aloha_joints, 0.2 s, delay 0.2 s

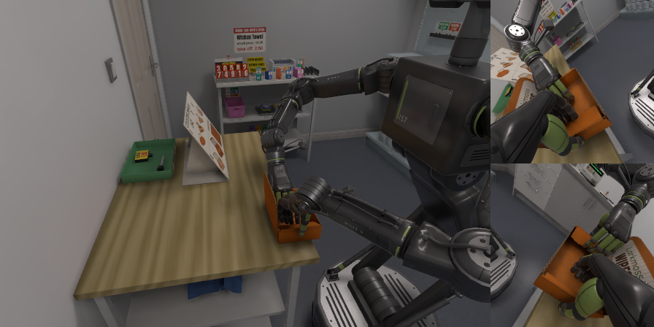R joints 69 40 -94 93 103 -45 -50, 435 -74 835, -1 3 -100, -1 100 3, 59, tips 15 10 124, 20 88 125, 4 81 124, -12 79 121, -28 81 109. L joints 59 38 -74 97 89 -58 -40, 433 60 867, -1 -1 -100, -1 100 -1, 33, tips 15 -15 125, 21 -61 126, 3 -64 127, -12 -63 121, -28 -58 109. Torso joints 447. Base. Camera 665 614 1433, -13 -84 -52, -99 16 -2
[1.033, 0.659, -1.296, 1.689, 1.559, -1.021, -0.700, 0.34, 0.015, -0.015, 0.125, 0.021, -0.061, 0.126, 0.003, -0.064, 0.127, -0.012, -0.063, 0.121, -0.028, -0.058, 0.109, 1.213, 0.692, -1.642, 1.623, 1.795, -0.782, -0.873, 0.62, 0.015, 0.010, 0.124, 0.020, 0.088, 0.125, 0.004, 0.081, 0.124, -0.012, 0.079, 0.121, -0.028, 0.081, 0.109, 0.447, 0.000, 0.000, 0.000]

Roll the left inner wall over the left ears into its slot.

[1.036, 0.655, -1.293, 1.685, 1.566, -1.022, -0.702, 0.19, 0.016, -0.043, 0.119, 0.020, -0.047, 0.121, 0.004, -0.054, 0.123, -0.012, -0.062, 0.121, -0.028, -0.058, 0.109, 1.204, 0.677, -1.666, 1.604, 1.768, -0.783, -0.862, 0.46, 0.015, 0.014, 0.124, 0.021, 0.085, 0.125, 0.004, 0.081, 0.125, -0.012, 0.079, 0.121, -0.028, 0.081, 0.109, 0.446, 0.000, 0.000, 0.000]
